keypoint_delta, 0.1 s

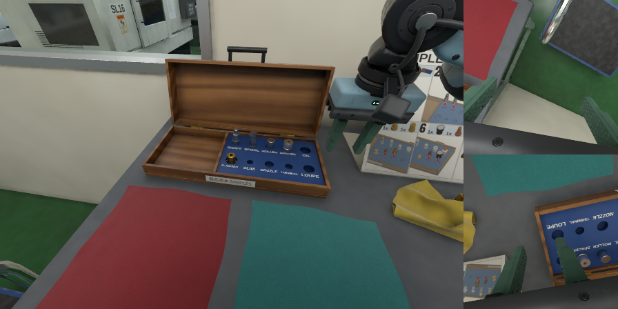R 215 225 295, 2 99 12, -99 0 16, 39. L -406 123 185, 0 100 0, -100 0 -9, 110. Base. Head -5 40. Camera 372, 0 64 77, 100 0 0

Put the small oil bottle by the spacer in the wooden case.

R531497489506499495498500499 L500500500 B500500500 E501500
